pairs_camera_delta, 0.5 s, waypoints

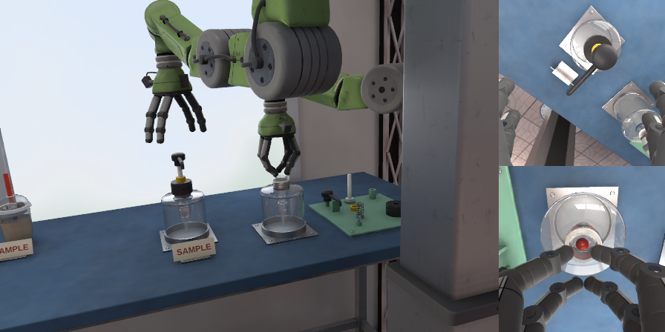R 78 9 1063, 7 97 24, -96 14 -26, 16, tips 19 -15 147, 18 17 146, -18 9 147, -18 -7 146. L -173 -82 973, 8 97 24, 55 -24 80, 126, tips 18 74 147, 18 -74 147, -18 -74 147, -18 74 147. Base. Camera 424, -7 -97 -24

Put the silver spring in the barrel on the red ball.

R: grip=+16 thumb thumb_x=+0 thumb_y=-9 thumb_z=+0 index index_x=+0 index_y=+7 index_z=+0 middle middle_x=+0 middle_y=+14 middle_z=+0 ring ring_x=+0 ring_y=-17 ring_z=+0 | L: position x=+0 y=+0 z=+0 | base forward=+0 left=+0 turn_left=+0.0
